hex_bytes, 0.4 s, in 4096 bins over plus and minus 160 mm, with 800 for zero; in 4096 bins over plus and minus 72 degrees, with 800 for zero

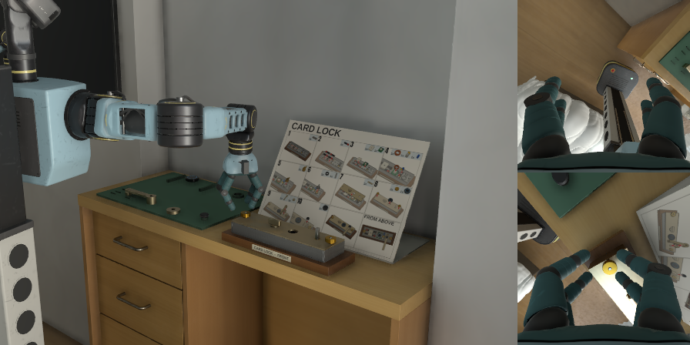R -46 520 1557, -2 100 5, 95 0 30, 35, tips 19 -26 131, 19 25 131, -19 25 131, -19 -25 131. L -719 356 1912, 0 100 0, 100 0 -8, 112, tips 19 66 131, 19 -66 131, -19 -66 131, -19 66 131. Base. Camera 613, 0 27 96, 100 0 0

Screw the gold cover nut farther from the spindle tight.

8117F78098287FA54CB0C800800800800800800800800800800800800800800800800800800000800800800800800800800800800800800800800800800
